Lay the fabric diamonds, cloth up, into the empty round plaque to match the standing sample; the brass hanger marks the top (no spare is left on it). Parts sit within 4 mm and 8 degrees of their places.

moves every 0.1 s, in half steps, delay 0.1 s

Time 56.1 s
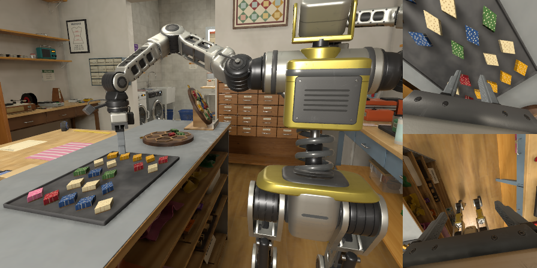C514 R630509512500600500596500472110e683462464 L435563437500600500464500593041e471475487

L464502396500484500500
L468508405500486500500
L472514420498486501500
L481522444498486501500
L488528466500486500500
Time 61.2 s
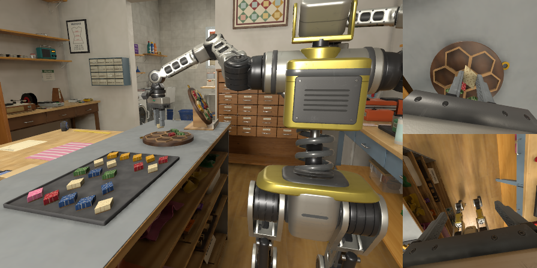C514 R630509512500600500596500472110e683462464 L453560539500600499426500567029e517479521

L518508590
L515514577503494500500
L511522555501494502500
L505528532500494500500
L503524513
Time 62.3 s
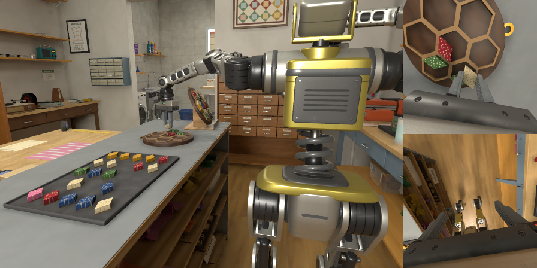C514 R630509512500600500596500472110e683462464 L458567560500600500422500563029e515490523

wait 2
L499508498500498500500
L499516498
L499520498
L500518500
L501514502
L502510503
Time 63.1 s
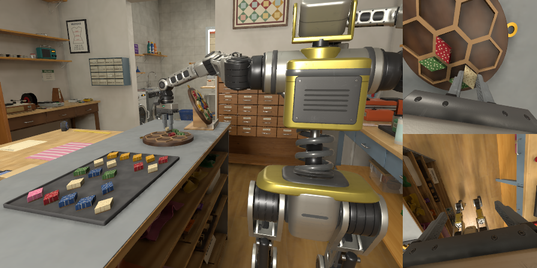C514 R630509512500600500596500472110e683462464 L457571560500600500421500562029e515493523

L501508502
L500510500
L500510500
L500506500500500500510
L500502500500500500507
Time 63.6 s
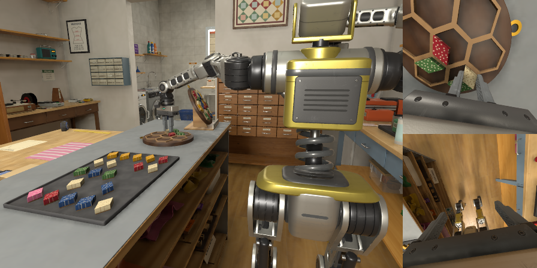C514 R630509512500600500596500472110e683462464 L458574560500600500421500562029e515494523

hold
hold
hold
hold
L501482494500502500505
L502466486
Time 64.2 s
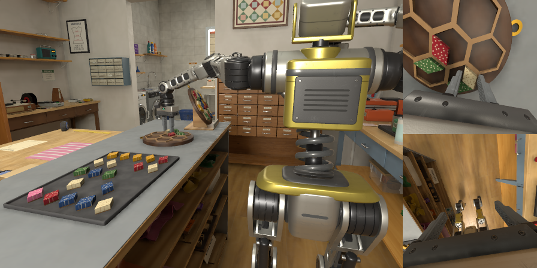C514 R630509512500600500596500472110e683462464 L458572560500600500422500562040e515493523

L506464462501504502500
L506472434500506500500
L508480414500506500500e525440490
L508486401500506500500
L510492397499508498500
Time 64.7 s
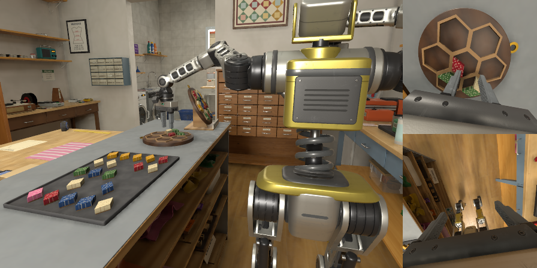C514 R630509512500600500596500472110e683462464 L459566542500600501425499566041e521479521

L509494396497508500500
L511496394498508501500
L512496396500506500500
L511496394499506498500
L509496396497506500500
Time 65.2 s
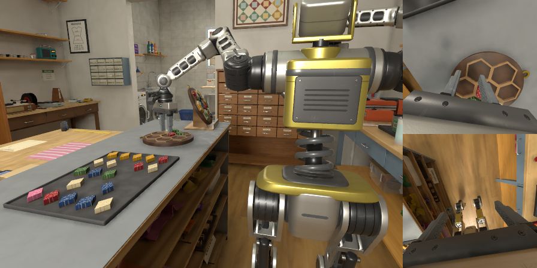C514 R630509512500600500596500472110e683462464 L462564514500600501429500571041e521468517

L509496396498508501500
L512494396500508500500e468462469
L512496396499508498500e461464467
L509496396499508498500
L509498396498506501500
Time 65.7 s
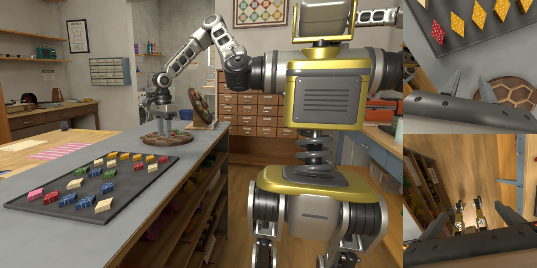C514 R630509512500600500596500472110e683462464 L464563486500600501435500576041e512459509

L510502397498506501500
L511508407499508498500
L507514423499508498500
L506522447498508501500
L504526469498506501500
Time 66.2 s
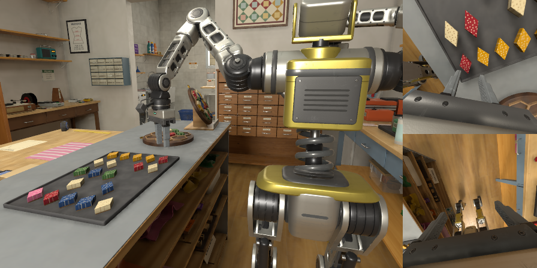C514 R630509512500600500596500472110e683462464 L466566463500600500440500580041e498457500

L502522486500504500500
L499516496
L500508500500502500500
hold
hold
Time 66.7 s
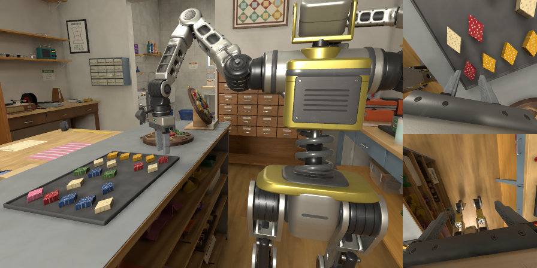C514 R630509512500600500596500472110e683462464 L467569462500600500442500581041e493458498

hold
hold
L497516500500502500500
L497530500500504500500
L500534500
L500526500500502500493
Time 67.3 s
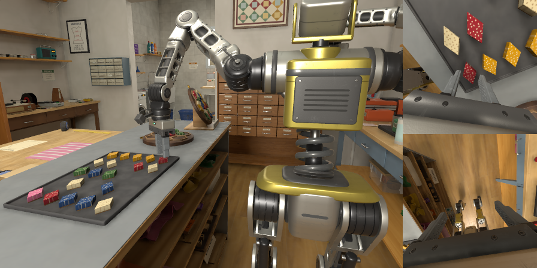C514 R630509512500600500596500472110e683462464 L466574462500600500443500582041e489460496

L500516500
hold
L500502500
hold
L500500500500500500486
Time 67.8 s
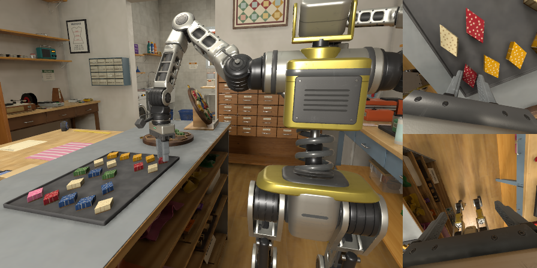C514 R630509512500600500596500472110e683462464 L466576461500600500443500582034e487462496

L500500500
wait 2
L500494500500502500500
L500480500500506500500
L501468504500514500500
L502458512500526500500
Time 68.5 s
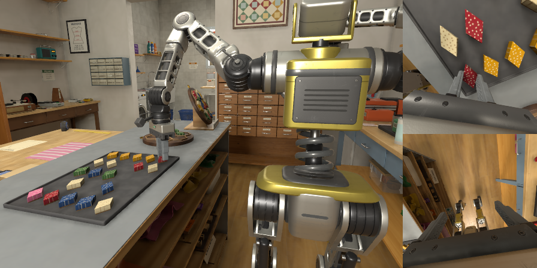C514 R630509512500600500596500472110e683462464 L466574462500600500446500584029e491459497

L504458528500536500500
L508464545500538500500
L509474559500538500500
L508480565500538500500
L507486566500538500500
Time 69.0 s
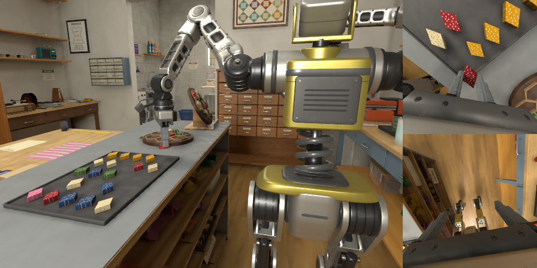C514 R630509512500600500596500472110e683462464 L468564472500600500476500597029e506454502

L508490568500538500500
L509494569500538500500
L509496569500538500500
L508496568502538499500
L508496568502538499500
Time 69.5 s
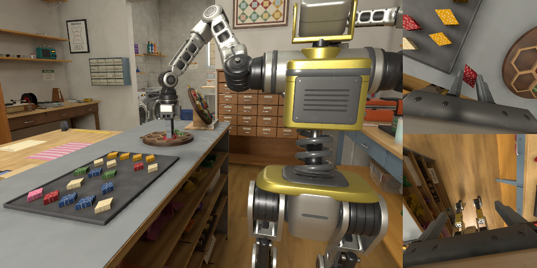C514 R630509512500600500596500472110e683462464 L470562491500600499512501599029e517454506

L508496568500538500500
L509496569500538500500
L509496569502538499500
L508496568503538500500
L509496567501538502500
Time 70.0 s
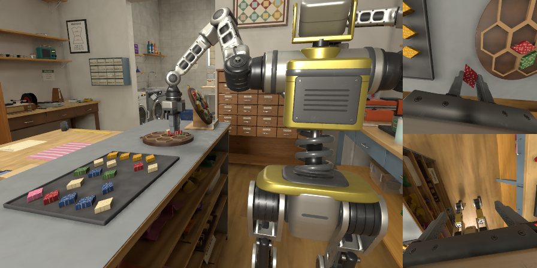C514 R630509512500600500596500472110e683462464 L473561509500600500546500589029e525456509

L511498568500538500500
L509500569500538500500e506510508
L508504568500538500500
L507508563500538500500
L508514555502538499500
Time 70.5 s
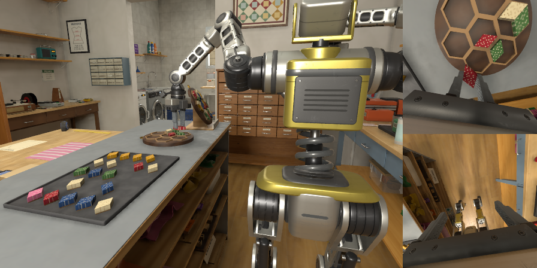C514 R630509512500600500596500472110e683462464 L476562527500600499574501567029e527459512

L505518539502538499500
L502522522500538500500
L500522510500532500500
L500516503501522502500
L500508500501512502500
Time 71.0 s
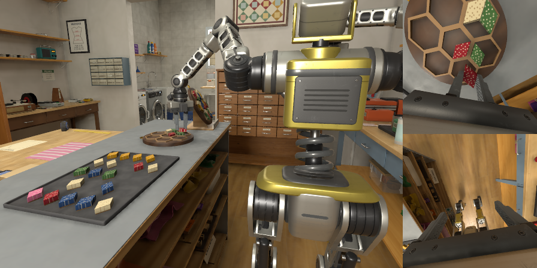C514 R630509512500600500596500472110e683462464 L477567535500600499592500540029e524462513

hold
hold
hold
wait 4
L499506498
L499514496
